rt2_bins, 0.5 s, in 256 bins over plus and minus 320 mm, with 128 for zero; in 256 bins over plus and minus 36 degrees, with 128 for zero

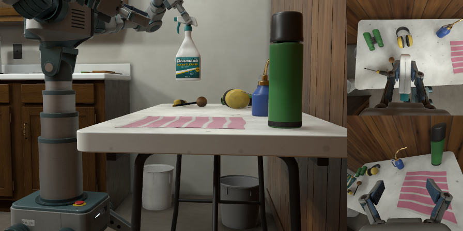R 447 -330 1013, 83 41 -37, 31 -90 -30, 96. L 459 251 1103, 55 0 -84, 1 -100 1, 24. Base. Camera 732 -1333 842, -21 97 -8, 98 21 0

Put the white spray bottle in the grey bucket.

0 128 128 128 128 128 128 0 128 128 128 128 128 128 252 125 187 130
